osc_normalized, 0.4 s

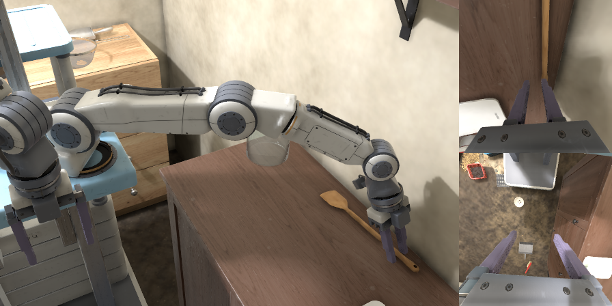R 550 87 249, 0 0 -100, 0 100 0, 80. L 708 726 47, 29 21 -93, -10 98 19, 25. Camera 1107 104 825, -70 36 -62, 46 89 0

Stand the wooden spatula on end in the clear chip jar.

[0.000, 0.000, 0.000, 0.000, 0.000, 0.000, -1.00, -0.214, 0.065, 0.055, -0.009, 0.126, 0.015, 0.38]
